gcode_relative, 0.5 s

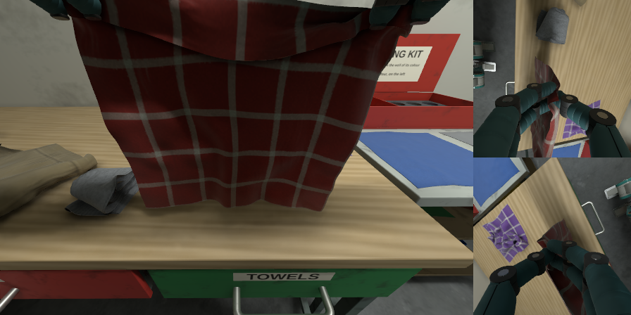R 349 -114 1085, 27 -14 -95, -85 44 -30, 0, tips 0 -6 145, 12 2 146, -12 4 147. L 357 116 1089, 31 3 -95, 95 8 31, 0, tips 0 7 145, 12 -3 147, -12 -4 146. Base. Head 0 33. Camera 197 0 1055, 84 0 -54, 0 -100 0

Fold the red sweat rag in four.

G4 P0
